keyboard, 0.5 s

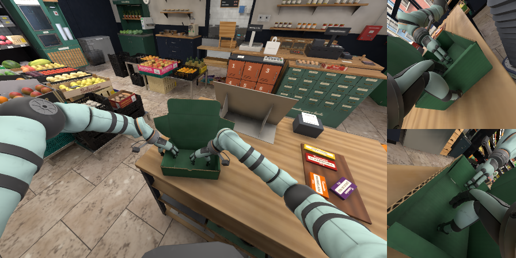R 36 543 351, -1 100 0, -99 -1 15, 54, tips 13 6 105, 18 73 105, 3 73 106. L -116 522 379, 8 100 0, -99 8 8, 34, tips 13 -18 104, 18 -65 105, 4 -65 105. Base. Camera 1418, 0 67 74, 100 0 0

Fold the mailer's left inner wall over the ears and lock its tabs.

R> a1 r7 w1 z5 thumb 0 -1 -1 middle 1 0 -1 L> f1 x23 thumb 0 -7 -1 index 1 6 -1 middle 0 5 0
